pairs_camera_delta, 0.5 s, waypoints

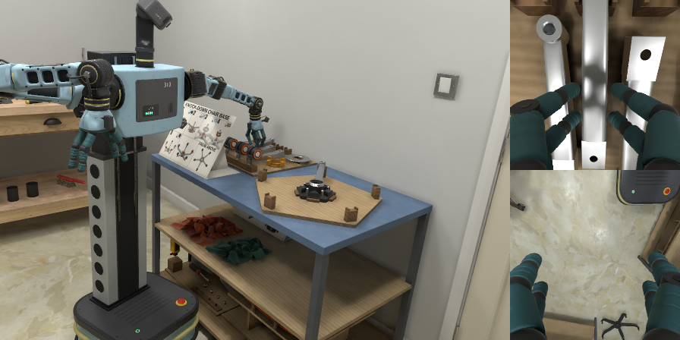R -403 -26 1125, -7 95 31, 56 -22 80, 112, tips 19 -66 131, 19 66 131, -19 66 131, -19 -66 131. L 6 -145 2324, 4 91 42, 63 30 -72, 32, tips 19 25 131, 19 -24 131, -19 -24 131, -19 24 131. Base. Camera 1398, 7 -95 -31

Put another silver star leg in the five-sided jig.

R: position x=+1 y=+0 z=+0 ring ring_x=+0 ring_y=+0 ring_z=+0 | L: position x=-1 y=+17 z=+6 rotation rx=+0.1 ry=+0.0 rz=+0.0 thumb thumb_x=+0 thumb_y=+0 thumb_z=+0 index index_x=+0 index_y=+0 index_z=+0 middle middle_x=+0 middle_y=+0 middle_z=+0 ring ring_x=+0 ring_y=+0 ring_z=+0 | base forward=+0 left=+0 turn_left=+0.0
